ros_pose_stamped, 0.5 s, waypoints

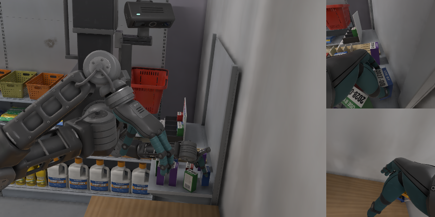R 174 -491 564, 1 0 -100, 87 -49 1, 96, tips 15 -12 123, 21 106 124, 4 106 125, -13 107 122. L 487 194 91, 49 -1 -87, -2 -100 0, 32, tips 15 -14 124, 15 -77 125, 6 -44 69, -10 -41 61. Base. Camera 152 -1132 953, 8 92 -38, 100 -6 7
right_pose: {position: {x: 0.1741, y: -0.4909, z: 0.5642}, orientation: {x: 0.865, y: 0.503, z: 0.003, w: 0.003}}
right_gripper: {position: 0.0960}
right_thumb: {thumb_x: 0.0149, thumb_y: -0.0120, thumb_z: 0.1231}
right_index: {index_x: 0.0211, index_y: 0.1056, index_z: 0.1242}
right_middle: {middle_x: 0.0039, middle_y: 0.1063, middle_z: 0.1253}
right_ring: {ring_x: -0.0125, ring_y: 0.1067, ring_z: 0.1216}
left_pose: {position: {x: 0.4872, y: 0.1940, z: 0.0909}, orientation: {x: 0.967, y: -0.008, z: 0.256, w: 0.002}}
left_gripper: {position: 0.0318}
left_thumb: {thumb_x: 0.0150, thumb_y: -0.0135, thumb_z: 0.1244}
left_index: {index_x: 0.0149, index_y: -0.0769, index_z: 0.1255}
left_middle: {middle_x: 0.0063, middle_y: -0.0438, middle_z: 0.0688}
left_ring: {ring_x: -0.0098, ring_y: -0.0405, ring_z: 0.0610}
base: {forward: 0.0000, left: 0.0000, turn_left: 0.000}

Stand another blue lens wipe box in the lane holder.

right_pose: {position: {x: 0.1741, y: -0.4907, z: 0.5641}, orientation: {x: 0.865, y: 0.503, z: 0.003, w: 0.003}}
left_pose: {position: {x: 0.4771, y: 0.2727, z: 0.1867}, orientation: {x: 0.967, y: -0.010, z: 0.256, w: 0.003}}
left_gripper: {position: 0.0170}
left_thumb: {thumb_x: 0.0160, thumb_y: -0.0260, thumb_z: 0.1233}
left_index: {index_x: 0.0160, index_y: -0.0652, index_z: 0.1239}
left_middle: {middle_x: 0.0063, middle_y: -0.0438, middle_z: 0.0644}
left_ring: {ring_x: -0.0098, ring_y: -0.0410, ring_z: 0.0577}
base: {forward: -0.0001, left: -0.0001, turn_left: 0.000}
